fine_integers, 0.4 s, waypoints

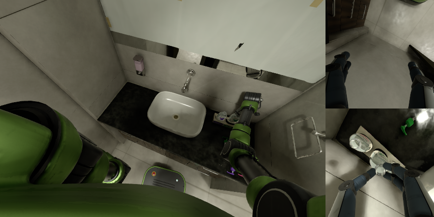R 659 -436 181, 0 0 -100, -61 80 0, 14, tips 0 -16 145, 12 15 147, -12 14 146. L 134 593 122, 7 19 -98, -98 -19 -10, 126, tips 0 75 145, 12 -74 147, -12 -74 146. Base. Camera 100 17 955, 51 13 -85, 24 -97 0
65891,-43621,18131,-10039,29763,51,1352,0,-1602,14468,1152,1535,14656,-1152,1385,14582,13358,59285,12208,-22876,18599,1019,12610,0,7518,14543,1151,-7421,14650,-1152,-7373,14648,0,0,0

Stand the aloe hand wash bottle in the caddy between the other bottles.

65728,-43353,16972,-9572,29922,53,0,0,-712,14160,1151,663,14362,-1152,727,14320,13385,59287,12209,-22882,18608,1025,12610,0,7519,14542,1152,-7446,14686,-1151,-7458,14646,5,5,1
